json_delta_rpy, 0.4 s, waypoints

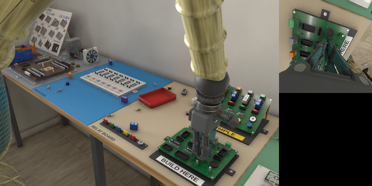R 586 -509 53, 0 0 -100, -99 -11 0, 7. Base. Camera 55 -838 556, 58 67 -46, 76 -65 0

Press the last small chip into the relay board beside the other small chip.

{"arm": {"position": {"x": 0.0, "y": 0.0, "z": -6.0}, "rotation": {"roll": -0.2, "pitch": -0.3, "yaw": 0.4}, "grip": 0.00}, "base": {"forward": 0.5, "left": 0.0, "turn_left": 0.0}}
